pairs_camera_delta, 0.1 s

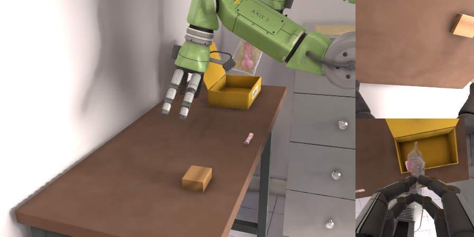R 253 -237 1139, -18 87 45, 50 -32 81, 0, tips 18 -4 147, 18 11 147, -18 4 147, -18 -6 147. L 8 -25 868, -24 92 31, -18 27 -95, 126, tips 18 101 127, 18 -102 129, -18 -101 130, -18 102 129. Base. Camera 1175, -3 -94 -35

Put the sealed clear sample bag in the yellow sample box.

R: position x=+1 y=+0 z=+0 rotation rx=+0.1 ry=+0.0 rz=+0.0 thumb thumb_x=+0 thumb_y=+24 thumb_z=-15 index index_x=+0 index_y=-35 index_z=-21 middle middle_x=+0 middle_y=-33 middle_z=-23 ring ring_x=+0 ring_y=+32 ring_z=-22 | L: position x=+0 y=+0 z=+0 rotation rx=+0.1 ry=+0.0 rz=+0.0 thumb thumb_x=+0 thumb_y=+0 thumb_z=+0 index index_x=+0 index_y=-1 index_z=-1 middle middle_x=+0 middle_y=-2 middle_z=-2 ring ring_x=+0 ring_y=+0 ring_z=+0 | base forward=+22 left=-42 turn_left=+0.3
